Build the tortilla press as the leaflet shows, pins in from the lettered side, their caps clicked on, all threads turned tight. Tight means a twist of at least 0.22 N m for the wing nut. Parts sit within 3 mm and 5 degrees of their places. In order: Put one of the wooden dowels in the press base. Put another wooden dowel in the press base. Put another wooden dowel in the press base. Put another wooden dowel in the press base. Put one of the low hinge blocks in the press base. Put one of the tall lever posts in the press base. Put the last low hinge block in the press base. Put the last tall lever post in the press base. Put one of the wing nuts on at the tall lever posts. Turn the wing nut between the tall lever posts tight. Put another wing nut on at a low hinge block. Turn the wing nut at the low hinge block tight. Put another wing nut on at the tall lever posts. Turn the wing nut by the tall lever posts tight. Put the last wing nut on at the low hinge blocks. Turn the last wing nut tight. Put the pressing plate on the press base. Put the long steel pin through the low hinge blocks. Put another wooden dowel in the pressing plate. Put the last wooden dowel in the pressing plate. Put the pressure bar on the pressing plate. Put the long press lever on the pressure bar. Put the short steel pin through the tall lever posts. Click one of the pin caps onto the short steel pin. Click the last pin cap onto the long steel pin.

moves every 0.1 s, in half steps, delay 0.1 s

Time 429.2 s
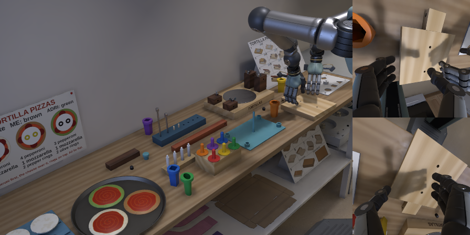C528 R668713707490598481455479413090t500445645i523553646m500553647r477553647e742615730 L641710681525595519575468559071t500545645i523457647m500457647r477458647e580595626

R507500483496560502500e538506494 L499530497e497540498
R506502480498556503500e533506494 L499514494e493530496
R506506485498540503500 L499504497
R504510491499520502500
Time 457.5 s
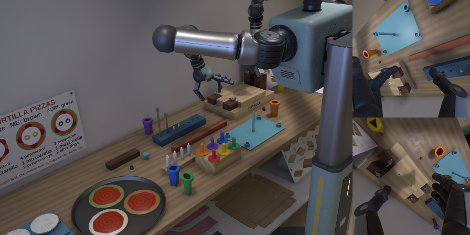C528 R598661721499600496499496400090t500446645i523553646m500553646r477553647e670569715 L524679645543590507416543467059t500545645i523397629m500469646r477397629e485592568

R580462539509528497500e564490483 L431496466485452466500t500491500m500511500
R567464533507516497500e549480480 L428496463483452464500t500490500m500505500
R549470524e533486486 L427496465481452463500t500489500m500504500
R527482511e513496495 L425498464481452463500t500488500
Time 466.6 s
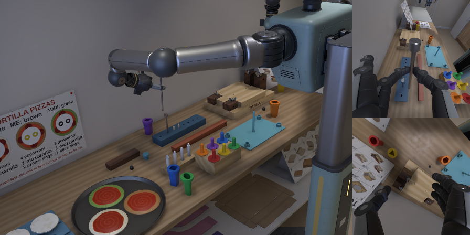C528 R613653729500600500486500401090t500446645i523553646m500553646r477553647e684568711 L479655630567553551564494423003t500511645i523415643m500491647r477414642e485599540

L606468504484516516500
L609484503485518519500
L610496505487520520500
L610502505487520523500
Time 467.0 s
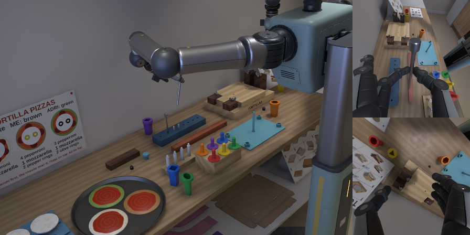C528 R613653729500600500486500401090t500446645i523553646m500553646r477553647e684567711 L503653631564568536554494416003t500511645i523415643m500491647r477414642e487598534

L611506503489522524500
L609510503490524525500e494486534
L609514503492524526500e493482546
L609518503493526529500
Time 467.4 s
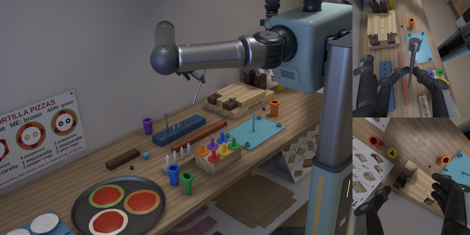C528 R613653729500600500486500401090t500446645i523553646m500553646r477553647e684567711 L523656631555581522542496409003t500511645i523415643m500491647r477414642e486595540

L609520503496528531500
L608522505499528531500
L608524505501530530500
L609526503503532531500
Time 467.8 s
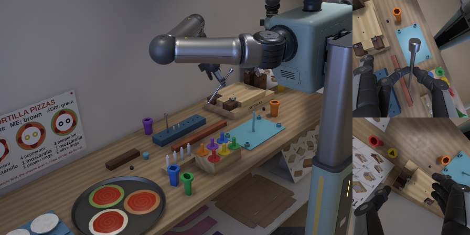C528 R613653729500600500486500401090t500446645i523553646m500553646r477553647e684567711 L546661632538592510521502402003t500511645i523415643m500491647r477414642e484592559

L606528504505532532500e523470641
L608532505509534533500e544450656
L605536506510534531500e568452664
L601540508513534531500e592470668
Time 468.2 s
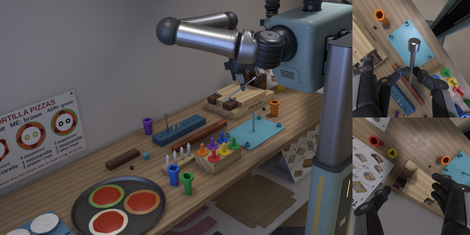C528 R613653729500600500486500401090t500446645i523553646m500553646r477553647e684567711 L568669634516598509494510401003t500511645i523415643m500491647r477414642e494583592

L595544509515536532500
L590550513516538530500
L584558518520540528500
L567570529523540527500e647500604
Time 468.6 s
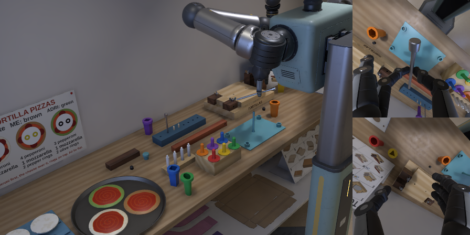C528 R614653729500600500486500401090t500446645i523553646m500553646r477553647e684567711 L587680638497598519464517408003t500511645i523415643m500491647r477414642e522583626

L545580537525542527500e639508577
L511584544528542526500e592542550
L485584548527542521500e532570524
L465580551520530513500e471584500
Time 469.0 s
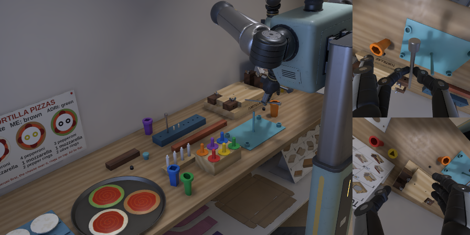C528 R614653729500600500486500401090t500446645i523553646m500553646r477553647e683567711 L591701650489590542432524431003t500511645i523415643m500491647r477413642e543590638

L453576552512516508500e431590477
L456560540505506503500e426578467
L467544528e439562466
L483524515e464536475
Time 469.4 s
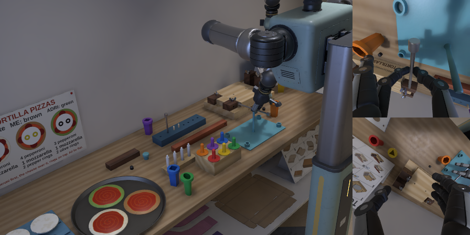C528 R613653729500600500486500401090t500446645i523553646m500553646r477553647e684567711 L583712659489588545428524435003t500511645i523415643m500491647r477413642e530607633

L494510506e482514488
L499502502e490506493
Le493502496
hold
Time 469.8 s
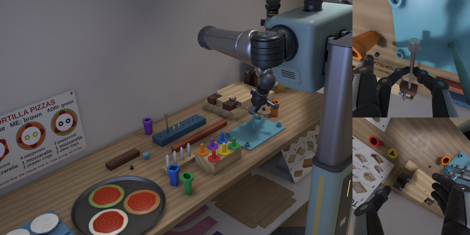C528 R614653729500600500486500401090t500446645i523553646m500553646r477553647e684567711 L582714660489588545428524435003t500511645i523415643m500491647r477413642e528609631

L498498496
hold
hold
hold
hold
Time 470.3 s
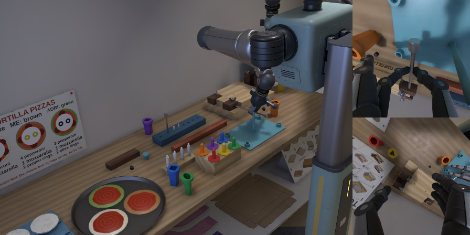C528 R614653729500600500486500401090t500446645i523553646m500553646r477553647e684567711 L582714660489588545428524435003t500511645i523415643m500491647r477413642e527609631

L499498497
L498498496
hold
hold
L499498497
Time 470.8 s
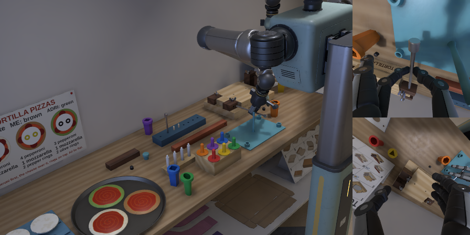C528 R613653729500600500486500401090t500446645i523553646m500553646r477553647e684567711 L582714660489588545428524435003t500511645i523415643m500491647r477413642e527609631

hold
L498500499
L494504501502502501500
L491506503502504501500
L489508502500504500500
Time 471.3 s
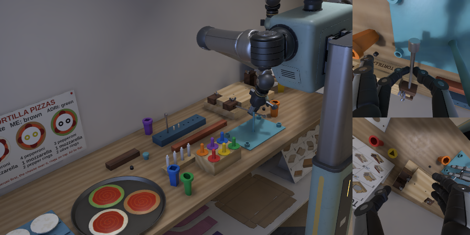C528 R613653729500600500486500401090t500446645i523553646m500553646r477553647e684567711 L580715661489588546427524436003t500511645i523415643m500491647r477413642e526609630

L489506502
L494504501500502500500
L498502499
L499500497
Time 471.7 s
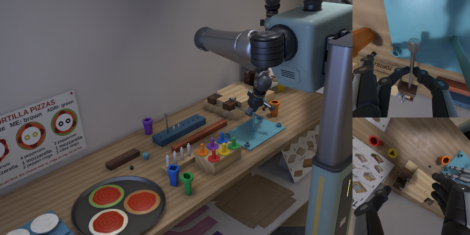C528 R613653729500600500486500401090t500446645i523553646m500553646r477553647e684567711 L579716661490588546426524437003t500511645i523415643m500491647r477413642e524609629

hold
hold
hold
hold
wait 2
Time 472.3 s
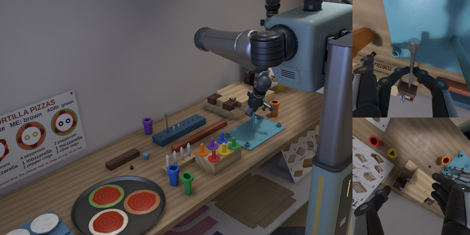C528 R613653729500600500486500401090t500446645i523553646m500553646r477553647e684567711 L579716661490588546426524437003t500511645i523415643m500491647r477413642e524609629

L498498499
L496498502
L495498504
L498500503
L499500502
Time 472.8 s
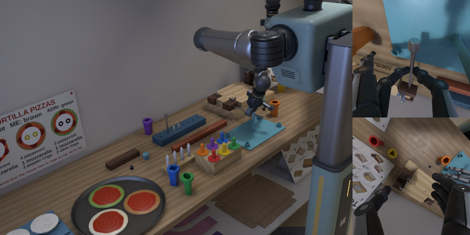C528 R613653729500600500486500401090t500446645i523553646m500553646r477553647e684567711 L578716662490588546426524437003t500511645i523415643m500491647r477413642e523609629

L497500501
L496498502
L496498502
L496498502
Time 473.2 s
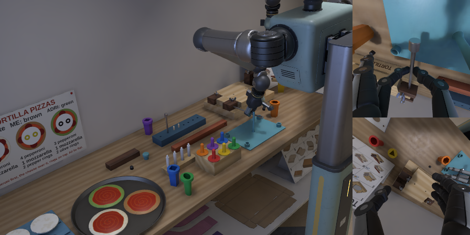C528 R613653729500600500486500401090t500446645i523553646m500553646r477553647e684567711 L578717664490588546426524437003t500511645i523415643m500491647r477413642e523609628

L494498501
L494498501
L496498502
hold
